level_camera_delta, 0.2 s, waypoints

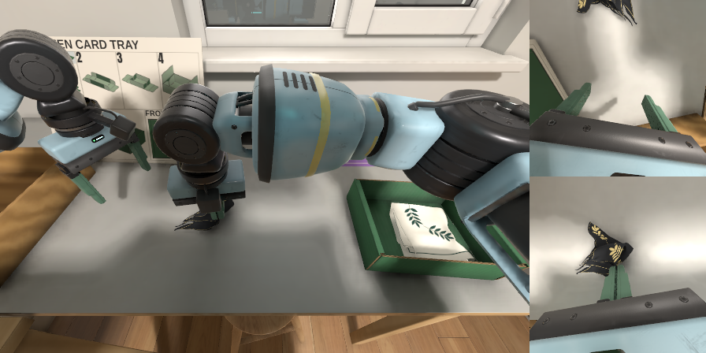R -94 333 226, -5 99 9, 98 3 18, 2. L -285 292 276, 1 100 -1, -49 0 -87, 90. Base. Head 0 46. Camera 1155, 0 72 70, 100 0 0

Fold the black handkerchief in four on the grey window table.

R506510486495503497498 L500500500 B500500500
